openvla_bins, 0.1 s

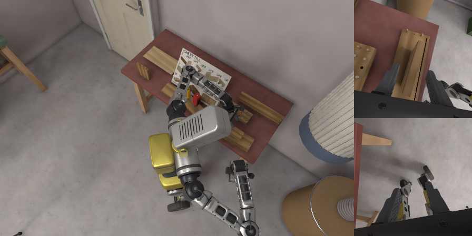R 313 332 1354, 2 43 90, -16 89 -43, 45. L 379 29 1528, 43 66 62, -56 73 -39, 50. Base. Camera 1580, -2 -43 -90

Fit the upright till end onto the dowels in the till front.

128 128 128 128 128 128 104 125 129 133 129 133 130 115 128 128 128
